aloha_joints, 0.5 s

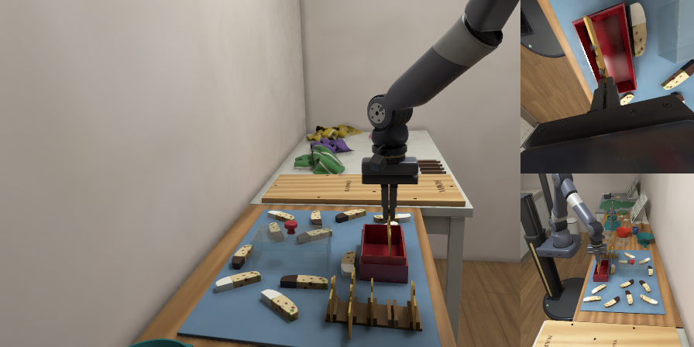R joints 35 36 91 0 52 49, 420 -255 117, 0 -1 -100, 99 10 0, 2. Torso joints 505. Base. Camera 360 604 463, 37 -89 -27, -93 -36 -8
[0.614, 0.637, 1.595, -0.005, 0.903, 0.855, 0.02, 0.505, 0.000, 0.000, 0.000]

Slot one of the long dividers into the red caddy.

[0.613, 0.712, 1.614, -0.006, 0.810, 0.858, 0.00, 0.505, 0.000, 0.000, 0.000]
